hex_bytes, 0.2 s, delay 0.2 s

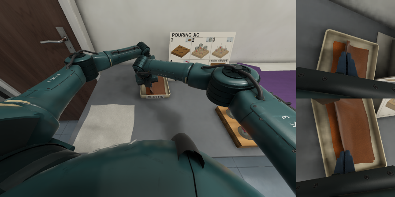R 11 402 462, 18 89 41, 98 -21 3, 2. L 7 401 632, 17 87 47, 98 -21 2, 2. Base. Head 17 49. Camera 454, 0 75 66, 100 0 0

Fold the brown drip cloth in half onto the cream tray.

7F37AF8207E98117F9FFF7F77B38237F07FF7F8FFF800800800800800
